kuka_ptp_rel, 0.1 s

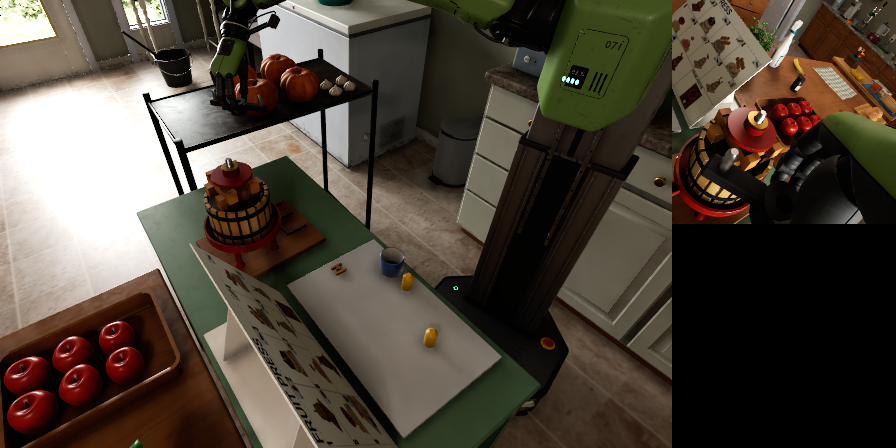R joints -48 114 43 62 97, 467 -635 338, 2 1 -100, 93 38 2, 31, tips 16 23 124, 24 68 125, 7 69 125, -10 43 56. Torso joints 747. Base. Camera 962 147 771, -53 -50 -68, -68 74 -2

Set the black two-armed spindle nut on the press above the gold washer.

PTP_REL {A1 0.12, A2 -0.11, A3 0.03, A4 0.03, A5 -0.08}
GRIP(16.2)
SET_base({forward 0.0, left 0.0, turn_left 2.63})
